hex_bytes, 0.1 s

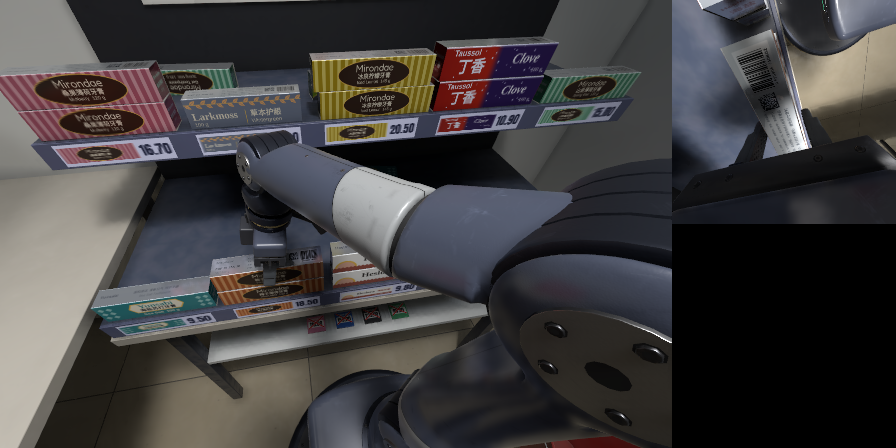R -122 416 296, -17 98 -3, 17 0 -99, 50. Base. Head -10 46. Camera 493, 0 72 70, 100 0 0

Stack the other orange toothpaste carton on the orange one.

800800800800800800787800800800800800
